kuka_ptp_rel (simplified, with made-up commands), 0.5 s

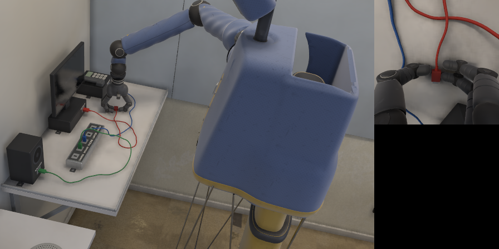R joints 76 61 -107 87 -61 -8 92, 714 -568 2, 2 -4 -100, 92 40 1, 22, tips 0 -23 158, 15 21 159, -15 21 160. Torso joints 901. Base. Camera 25 1228 1289, 14 -81 -57, -96 -25 13

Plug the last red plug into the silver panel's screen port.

PTP_REL {A1 0.01, A2 0.02, A3 0.01, A4 0.06, A5 -0.01, A6 -0.04, A7 0.03}
GRIP(17.8)
SET_thumb({thumb_x 0.0, thumb_y -1.9, thumb_z 0.0})
SET_index({index_x 0.0, index_y -5.9, index_z -0.7})
SET_middle({middle_x 0.0, middle_y 0.0, middle_z -0.9})
